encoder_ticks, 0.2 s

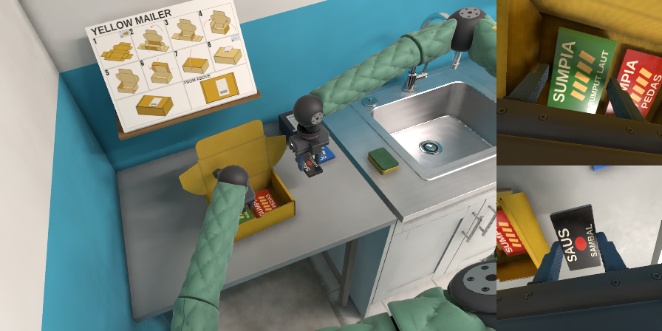R joints 96 17 -102 101 94 -79 92, 698 126 125, 0 0 -100, -15 -99 0, 49. L joints 51 63 -57 113 64 -82 36, 739 386 35, 25 -4 -97, -14 -99 0, 84. Torso joints 740. Base. Camera 70 628 956, 64 -29 -71, -52 -84 -12
3144,2237,892,3201,3114,1148,3098,49,2625,2766,1400,3331,2781,1120,2459,84,740,0,0,2048

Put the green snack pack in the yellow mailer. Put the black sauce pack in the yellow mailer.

3139,2203,898,3166,3116,1143,3098,39,2647,2773,1412,3341,2806,1098,2455,84,740,0,0,2049
